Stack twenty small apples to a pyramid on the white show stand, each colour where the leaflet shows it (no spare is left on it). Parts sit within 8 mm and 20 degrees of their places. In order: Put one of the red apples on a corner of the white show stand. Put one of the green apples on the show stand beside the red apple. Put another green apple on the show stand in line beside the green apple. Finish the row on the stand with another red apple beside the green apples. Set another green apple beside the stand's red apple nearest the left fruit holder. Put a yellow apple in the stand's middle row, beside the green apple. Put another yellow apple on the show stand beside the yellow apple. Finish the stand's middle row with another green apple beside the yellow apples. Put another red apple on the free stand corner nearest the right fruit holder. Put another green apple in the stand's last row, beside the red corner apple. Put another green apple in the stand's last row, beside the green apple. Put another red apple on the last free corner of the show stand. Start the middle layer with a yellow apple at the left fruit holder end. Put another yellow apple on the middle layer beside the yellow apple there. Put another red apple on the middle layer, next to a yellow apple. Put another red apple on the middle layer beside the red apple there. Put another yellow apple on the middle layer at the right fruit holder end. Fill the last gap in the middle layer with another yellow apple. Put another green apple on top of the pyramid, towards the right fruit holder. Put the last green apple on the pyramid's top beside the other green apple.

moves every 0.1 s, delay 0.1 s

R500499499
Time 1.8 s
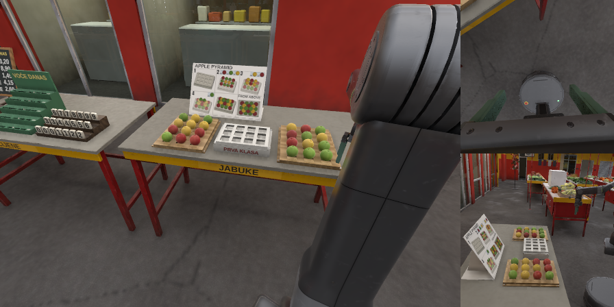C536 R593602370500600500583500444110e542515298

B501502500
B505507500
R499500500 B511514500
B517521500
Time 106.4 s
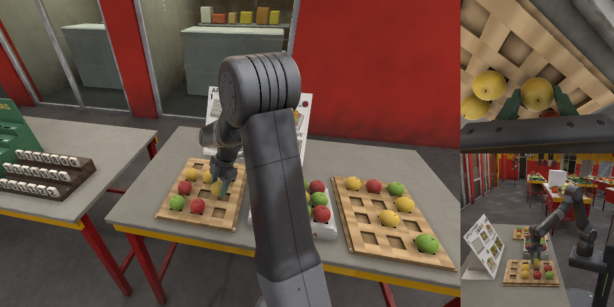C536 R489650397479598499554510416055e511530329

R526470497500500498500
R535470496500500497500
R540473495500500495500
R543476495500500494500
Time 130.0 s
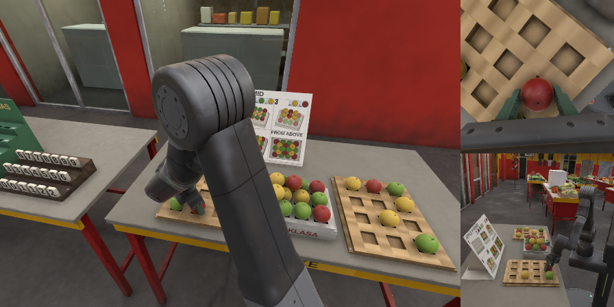C536 R471655380517596523556509418055e491529315

hold
R501493499500500500497
R500481498500500500497
R504469496500500500497
R513460495499500501497
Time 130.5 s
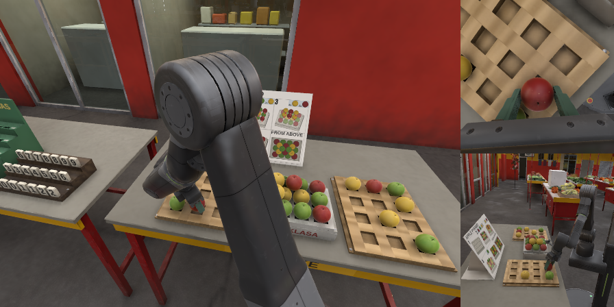C536 R471648379517596522556509418055e496525311

R524459495498500502497
R534463495497500502500
R541469496496500502500
R545474497496500502500
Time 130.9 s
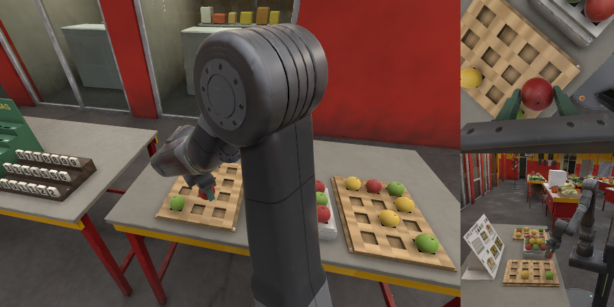C536 R485631377513597518556508418055e510518301

R547478498496501502500
R548481498496501503500
R550483498496500503500
R551485497496500502500
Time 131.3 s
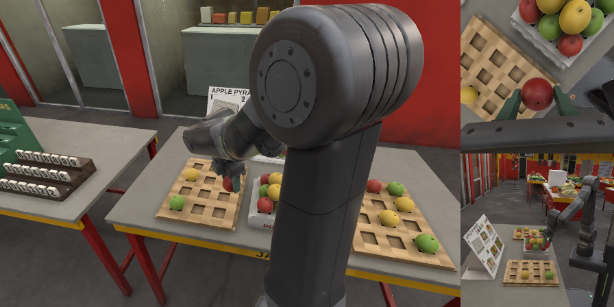C536 R506623376508599513556506417055e522515294

R551488497495500502500
R551490498495500503500
R552492499496500503500
R552495499496500502500
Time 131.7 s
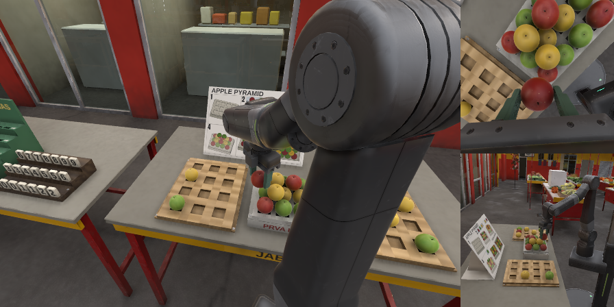C536 R528618375503600506555503417055e528514291

R551499499496500502500
R549504499497500501500
R541510499498500501500
R527516499
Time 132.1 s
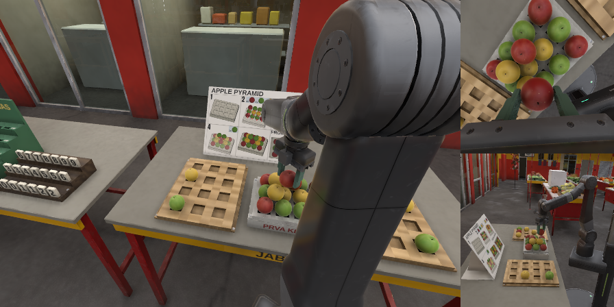C536 R549620375500600502556501417055e532514296

R514515500499500500500
R505507500
hold
hold
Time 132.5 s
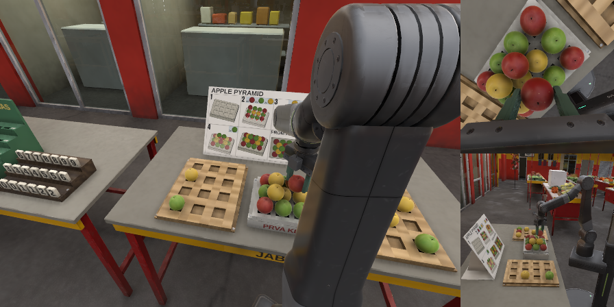C536 R552624375500600501556501417055e533515299

hold
hold
hold
R499500499
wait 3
R501511499
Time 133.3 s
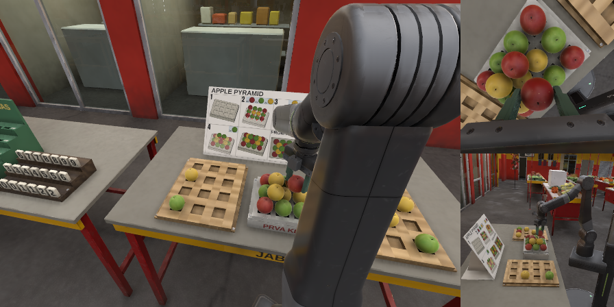C536 R552624375500600501556501417055e533515299

R501523499500501500500
R501525499
R500521499
R500514499500500500500
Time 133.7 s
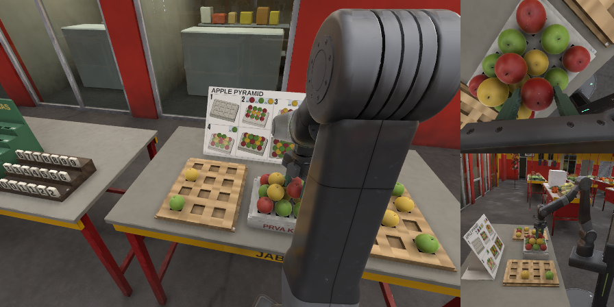C536 R552633375500600500555500416055e533517305

R500508499499500500512
R500503499
hold
hold
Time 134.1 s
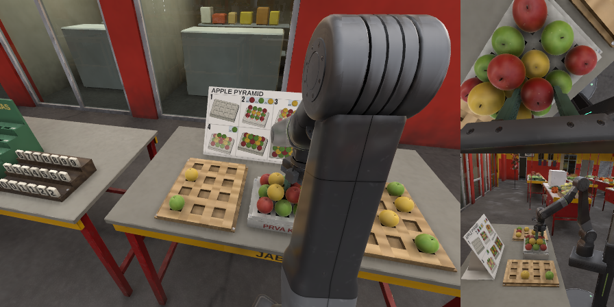C536 R552636375500600499555500416055e533517307

hold
hold
R501497499
R501487499
